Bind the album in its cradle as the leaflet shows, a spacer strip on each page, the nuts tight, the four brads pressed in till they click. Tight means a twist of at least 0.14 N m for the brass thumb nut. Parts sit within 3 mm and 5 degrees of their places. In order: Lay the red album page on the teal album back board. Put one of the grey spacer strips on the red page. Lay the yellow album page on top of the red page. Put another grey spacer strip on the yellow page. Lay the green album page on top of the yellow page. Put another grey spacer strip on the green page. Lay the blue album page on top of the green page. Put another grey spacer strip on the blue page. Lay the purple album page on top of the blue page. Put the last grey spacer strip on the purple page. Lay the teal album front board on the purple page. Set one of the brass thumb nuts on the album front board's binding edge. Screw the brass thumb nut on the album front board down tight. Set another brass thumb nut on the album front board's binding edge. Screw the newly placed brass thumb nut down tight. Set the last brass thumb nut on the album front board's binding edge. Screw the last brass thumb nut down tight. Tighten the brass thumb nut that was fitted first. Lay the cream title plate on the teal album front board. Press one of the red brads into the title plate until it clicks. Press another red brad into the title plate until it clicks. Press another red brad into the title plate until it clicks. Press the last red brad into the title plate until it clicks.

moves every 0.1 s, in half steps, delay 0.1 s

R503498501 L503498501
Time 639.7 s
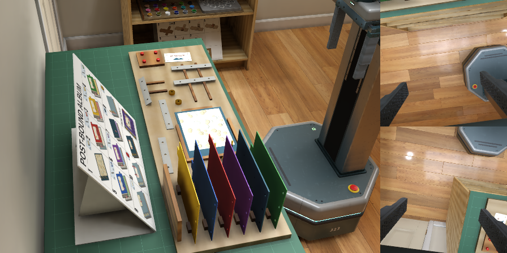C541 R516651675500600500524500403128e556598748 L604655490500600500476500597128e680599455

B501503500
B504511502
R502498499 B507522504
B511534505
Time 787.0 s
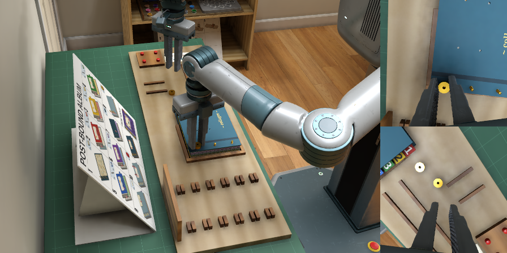C541 R494706554500600500415500553020e523638634 L513715474500600500588500548019e577654419

L502500499500500500508
hold
L503498498
L505498497
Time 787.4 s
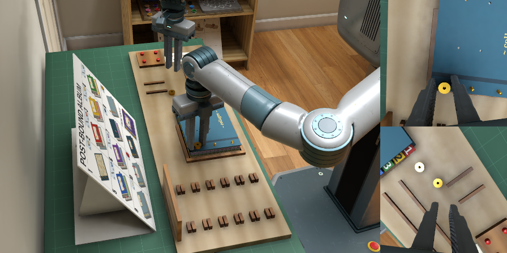C541 R494706554500600500415500553020e523638634 L512716474500600500588500548027e577654419

L505498494
L507496493
hold
hold
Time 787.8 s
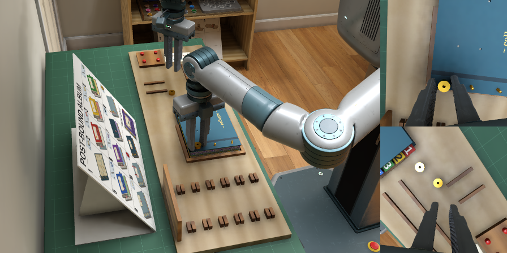C541 R494706554500600500415500553020e523638634 L513715473500600500588500548027e577654418

L503498498
L503498498500500500492
hold
L502498499500500500492
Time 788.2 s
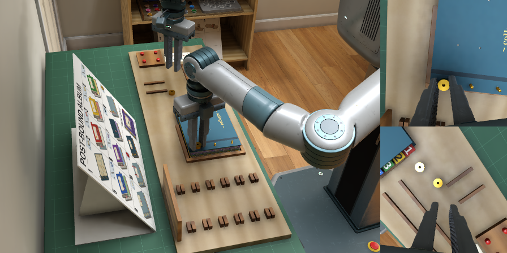C541 R494706554500600500415500553020e523638634 L513715473500600500588500548019e578654418

hold
L502498499501500502492
hold
hold
hold
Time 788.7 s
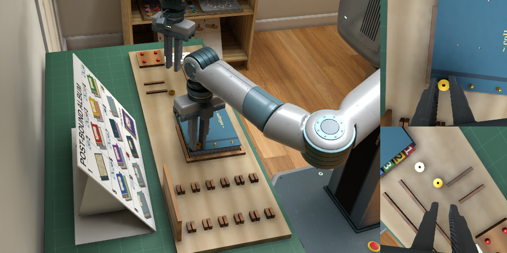C541 R494706554500600500415500553020e523638634 L513715473500600501588500548019e578654418

L502498499500548500500
L502498499500594500500
L502498499500634500500
L503498498500648500500
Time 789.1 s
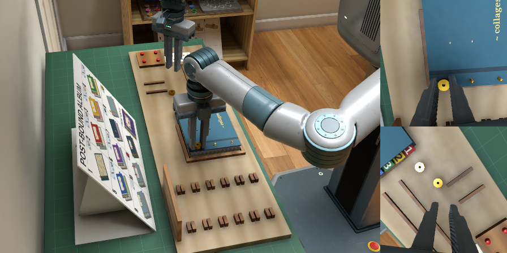C541 R494706554500600500415500553020e523638634 L513715473500600501599500511019e577652417

L502498499500654500500e492468496
L502498499500654500500
L502498499500656500500
L502498499501656502500
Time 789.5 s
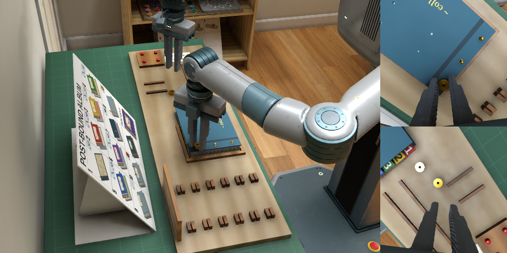C541 R494706554500600500415500553020e523638634 L513715473501600500575500433019e576648416

L502498499501656502500
L502498499501656502500
L500498500501656502500
L500498500501658502500
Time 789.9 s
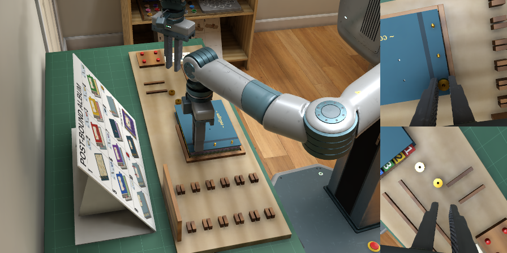C541 R494706554500600500415500553020e523638634 L513715473501600500499500400019e576644416

L500498500501658502500
L501498502501658502500
L501498502500656500500
L501498502500656500500
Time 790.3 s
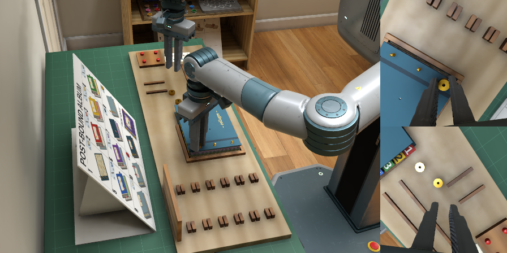C541 R494706554500600500415500552020e523638634 L513715473500600500423500436019e575641416

L501498502500656500500
L501498502500656500500
L501498502500656500500
L501498502500656500500
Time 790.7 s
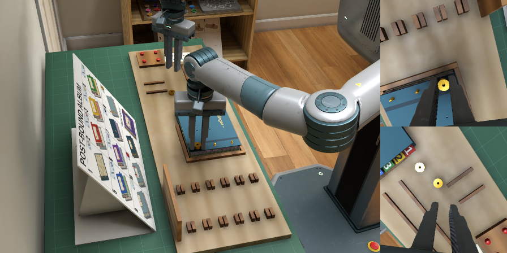C541 R494706554500600500415500553020e523638634 L513715473500600499401500516019e575639415

L502498503500658500500
L504498502500658500500
L504498502500658500500
L504498502500656500500
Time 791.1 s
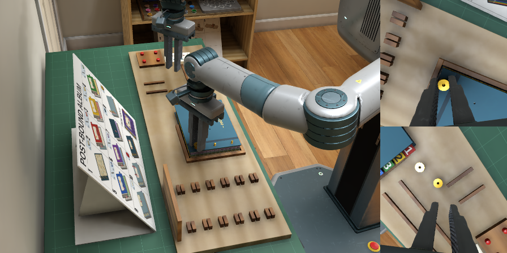C541 R494706554500600500415500553020e523638634 L513715473500600500448500585019e575637415

L503498501500656500500
L503498501500656500500
L503498501500654500500
L503498501500622500500e493490507
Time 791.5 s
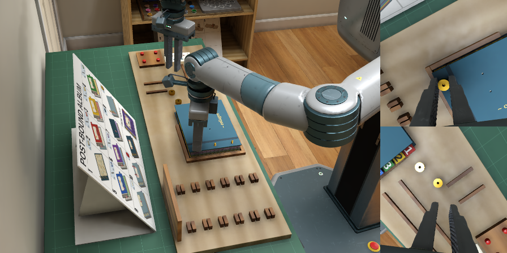C541 R494706554500600500415500553020e523638634 L513716473499600500530500596019e575635415

L503498501500576500510
L503498501500536500508
L503500498500512500500
L502500499500470500500
